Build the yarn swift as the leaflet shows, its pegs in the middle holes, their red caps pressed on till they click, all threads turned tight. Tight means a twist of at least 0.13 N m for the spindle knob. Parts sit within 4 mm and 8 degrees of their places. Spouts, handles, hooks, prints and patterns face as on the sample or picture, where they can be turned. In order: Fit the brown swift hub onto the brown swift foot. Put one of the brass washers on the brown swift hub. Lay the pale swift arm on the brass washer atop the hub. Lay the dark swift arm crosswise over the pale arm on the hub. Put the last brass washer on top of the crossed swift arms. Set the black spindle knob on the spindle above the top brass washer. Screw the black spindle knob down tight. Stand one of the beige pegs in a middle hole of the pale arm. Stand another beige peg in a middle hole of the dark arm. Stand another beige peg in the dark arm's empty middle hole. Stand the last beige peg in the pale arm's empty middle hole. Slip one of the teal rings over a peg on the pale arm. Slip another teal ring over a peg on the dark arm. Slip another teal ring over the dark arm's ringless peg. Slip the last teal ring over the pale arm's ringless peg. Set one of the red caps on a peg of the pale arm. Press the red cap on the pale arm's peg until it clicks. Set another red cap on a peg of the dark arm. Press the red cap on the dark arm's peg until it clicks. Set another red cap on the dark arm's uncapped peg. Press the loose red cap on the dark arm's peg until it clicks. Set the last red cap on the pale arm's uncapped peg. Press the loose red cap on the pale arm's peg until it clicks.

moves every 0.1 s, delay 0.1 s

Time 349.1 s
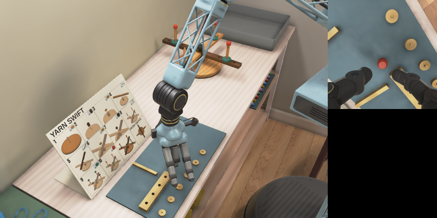C541 R507734457500600501534501406033t500471676i530622659m500527678r470625657e563574501

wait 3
R501505500
R501511500
R501518500
R500521501t500501500i500502498m500497499
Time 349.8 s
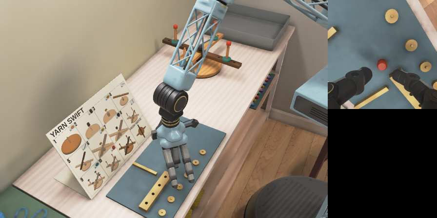C541 R507736456500600501534501406033t500471676i530622659m500527678r470625657e562576501

R500519501t500505500m500494499
R500514500t500508500
R501507500t500509500m500496500
Rt500504500m500496500
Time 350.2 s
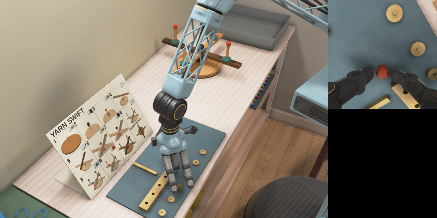C541 R507744457500600501534501406025t500474676i530621660m500522678r470625657e559581499

Rt500504500m500496500
R501501499499499500500t500501500m500498500
Rt500504499i500501499m500494498r500497503
Rt500508497i500497502m500489496r500494505
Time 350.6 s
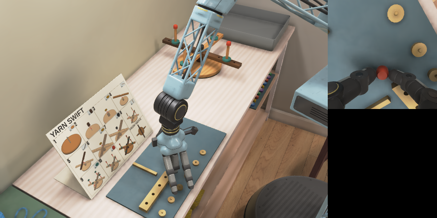C541 R507744457500600501535501406019t500477676i530621660m500520678r470625657e559581499

Rt500509497i500493505m500488495r500493506
Rt500510497i500492506m500488496r500492506
R501500500t500509497i500495503r500492506
R501495500i500499501r500492506
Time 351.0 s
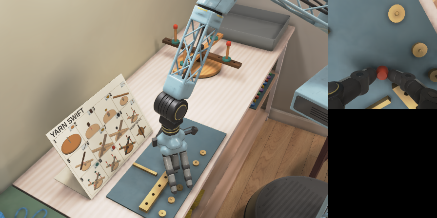C541 R507745457500600500535501406017t500479675i530609669m500519677r470617663e559581499

R500487501i500501500r500492505
R501474507r500492505
R502465516r500492505
R504465529i500498501r500492505
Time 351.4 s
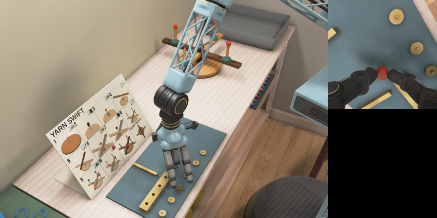C541 R508737459500600500535500406017t500479675i530608670m500519678r470607670e562577501

R506471542i500496502r500492504
R507477549500499499500r500492504
R507481551i500496502r500494503
R507483551500498500500i500495502r500496502
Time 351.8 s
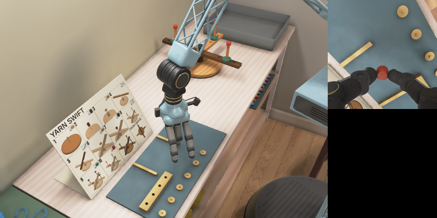C541 R510725476500600500536500407017t500479675i530604672m500519678r470598675e571567514

R507483552
R507482552500498500500i500495502
R507482552i500494502
R507483551500498499500
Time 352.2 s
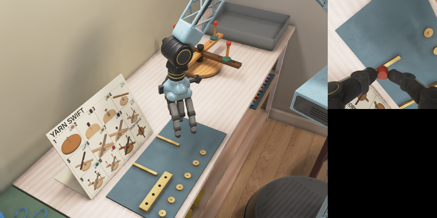C541 R513717498499600500538500408017t500479675i530598674m500519678r470595676e581561528

R507483551
R507482551501498500500
R507482551
R508483551500498500500
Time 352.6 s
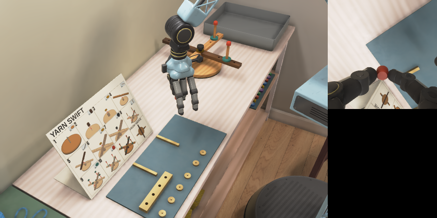C541 R516710520500600500541500409017t500479675i530594676m500519678r470595676e592558540

R507483552
R507482552500498499500
R507482551
R507483551500498500500
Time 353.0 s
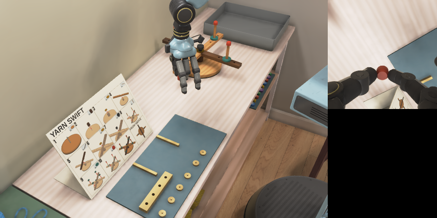C541 R519702543501600500543500410017t500479675i530594676m500519678r470595676e603556551

R507483552
R507483552501498500500
R506482551
R506483551500499500500
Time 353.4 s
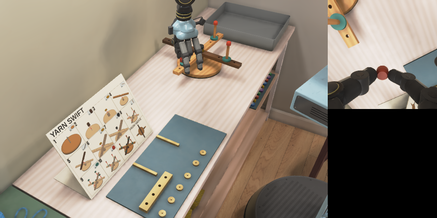C541 R521695565500600500546500411017t500479675i530594676m500519678r470595676e612555559

R508483551500498500500
R508483551
R506484549
R505494542
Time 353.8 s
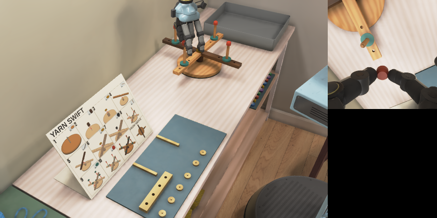C541 R524687587500600500548500412017t500479675i530594676m500519678r470595676e620557566

R505505532
R503511518
R501512507
R500509501
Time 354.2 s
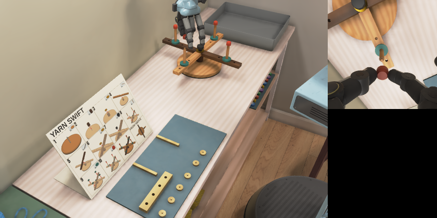C541 R526689598500600500548499412017t500479675i530594676m500519678r470595676e622561571

hold
hold
hold
hold
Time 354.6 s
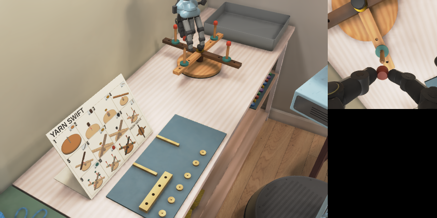C541 R526691598500600500548500412017t500479675i530594676m500519678r470595676e621562572

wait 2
R500505500
R500511499
R499518499501499500500
R499521498501499501500
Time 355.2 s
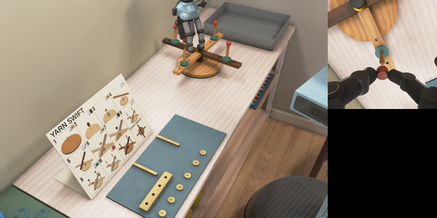C541 R525694598500600500548500412017t500479675i530594676m500519678r470595676e620563572

R499518498
R500512500
R500508500
R500507500
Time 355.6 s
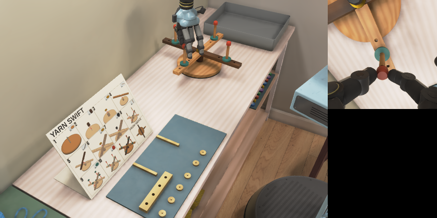C541 R525701598500600501548501412017t500479675i530594676m500519678r470595676e618566574

R501505501
R502502503
R502500502
hold
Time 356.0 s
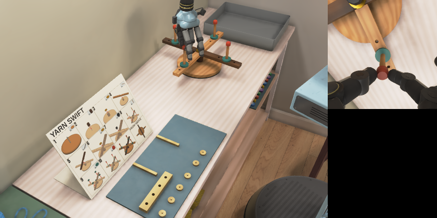C541 R525702599499600501548501412017t500479675i530594676m500519678r470595676e617567574

hold
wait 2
R500495500
R500489500
R500480499
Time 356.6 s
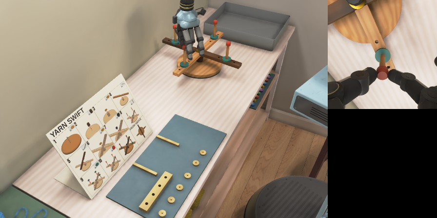C541 R526702599500600501548501412017t500479675i530594676m500519678r470595676e618567574

R500474499
R500476499
R500484500
R499493500
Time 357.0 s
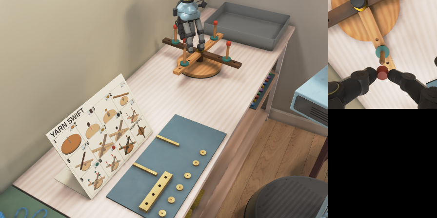C541 R526692598499600501548501412017t500479675i530594676m500519678r470595676e621562572

R500498500
hold
hold
hold
hold
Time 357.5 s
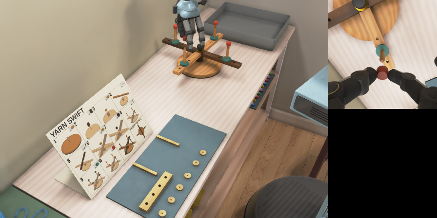C541 R525691598499600501548501412017t500479675i530594676m500519678r470595676e621561571

hold
R500505500
R500511500
R500518500
R500521500
R500518499
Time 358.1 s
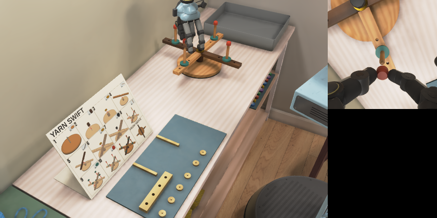C541 R526695598500600501548501412017t500479675i530594676m500519678r470595676e620563572

R501513499
R501509500
R500507500
R500504501
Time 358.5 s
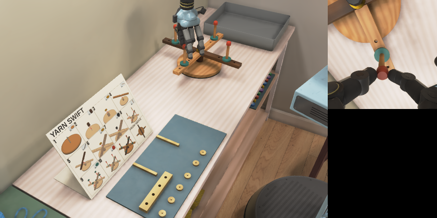C541 R526701598500600501548501412017t500479675i530594676m500519678r470595676e618566574

R501502502e502503503
Re502502503
hold
hold
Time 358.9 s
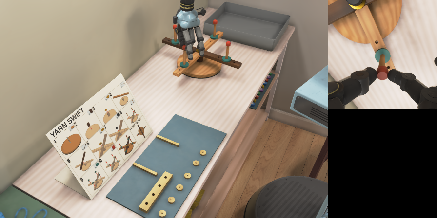C541 R526703599499600501548501412017t500479675i530594676m500519678r470595676e618567575

hold
hold
R500495500
R500488500
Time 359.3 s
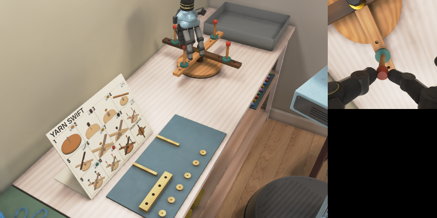C541 R526702599500600501548501412017t500479675i530594676m500519678r470595676e618567575

R500479500
R500474500
R500477500
R500484500
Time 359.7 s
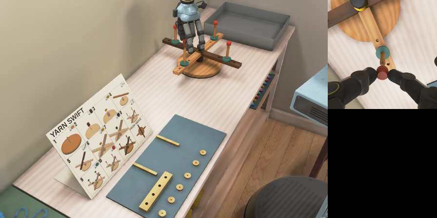C541 R526693599499600501548501412017t500479675i530594676m500519678r470595676e620563573

R500492501
hold
hold
hold
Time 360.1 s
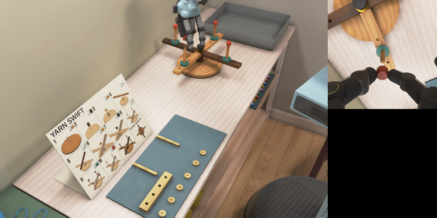C541 R526691599499600501548501412017t500479675i530594676m500519678r470595676e622561572

hold
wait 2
R500505500
R499511499
R499518499
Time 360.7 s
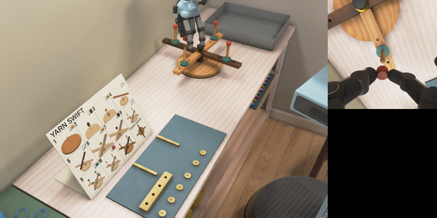C541 R526691599499600501548501412017t500479675i530594676m500519678r470595676e621562572

R499521499501500500500
R499518499
R499513499
R500509500
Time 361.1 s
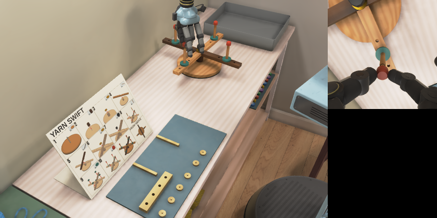C541 R525699598500600502548501412017t500479675i530594676m500519678r470595676e618565573

R501507500
R502504501
R503502501
hold
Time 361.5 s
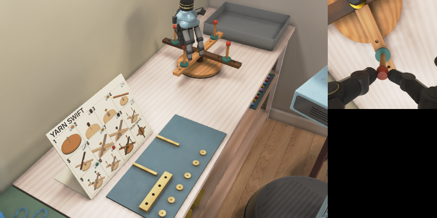C541 R525702598500600502548502412017t500479675i530594676m500519678r470595676e618567574

hold
hold
hold
R500495500
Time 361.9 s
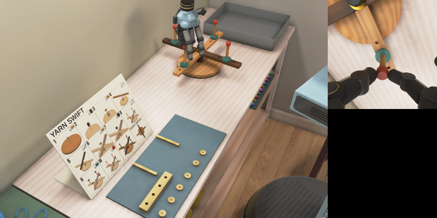C541 R526702599500600502548502412017t500479675i530594676m500519678r470595676e618566574

R500488500
R500479500
R500474500
R500477500
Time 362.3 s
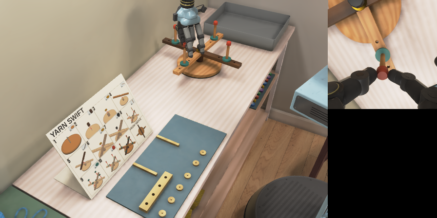C541 R526698599500600502548502412017t500479675i530594676m500519678r470595676e619564573

R500485500
R499492500
hold
R500500500
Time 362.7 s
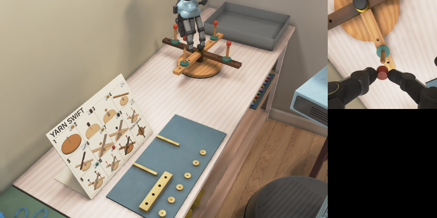C541 R526690599499600502548502412017t500479675i530594676m500519678r470595676e621561571

hold
hold
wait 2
R500505500
R500511499
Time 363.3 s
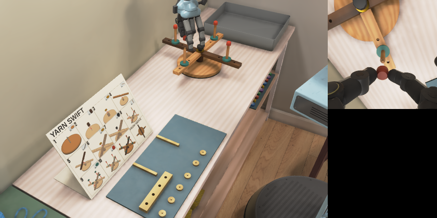C541 R526690599500600502548502412017t500479675i530594676m500519678r470595676e621561571

R499519499
R498522498
R499518498
R500512499
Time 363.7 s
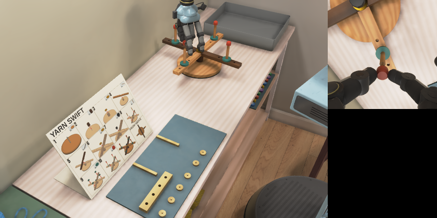C541 R525698598500600502548502412017t500479675i530594676m500519678r470595676e619564573

R501508500500501500500
R501507501
R501505502
R502502502
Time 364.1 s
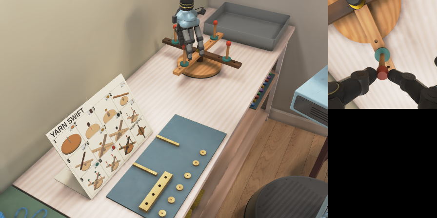C541 R525702598500600502547501412017t500479675i530594676m500519678r470595676e617566574

hold
hold
hold
hold
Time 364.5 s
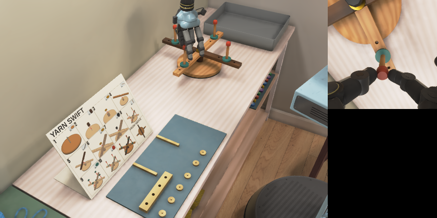C541 R526702599500600502548501412017t500479675i530594676m500519678r470595676e618566574

R500495500
R500488500
R500479500
R500474500
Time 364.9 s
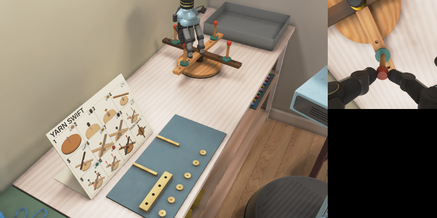C541 R526699599500600502548501412017t500479675i530594676m500519678r470595676e618565573

R500477500
R500485500
R499492500
hold
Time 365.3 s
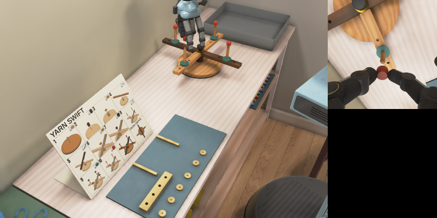C541 R526691599500600502548502412017t500479675i530594676m500519678r470595676e621561571

hold
hold
hold
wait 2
R500505500
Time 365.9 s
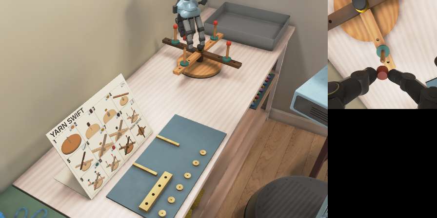C541 R526690599500600502547501412017t500479675i530594676m500519678r470595676e621561571

R500511499
R500519499
R500522498
R501518498e497510507
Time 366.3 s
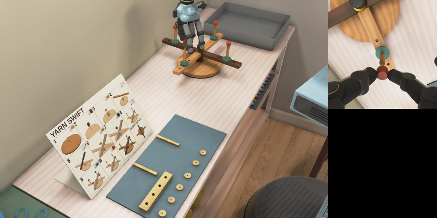C541 R526696598500600501547501412017t500479675i530594676m500519678r470595676e620563572

R501512499e499508506
R501509501e499505503
R500507500
R500505501
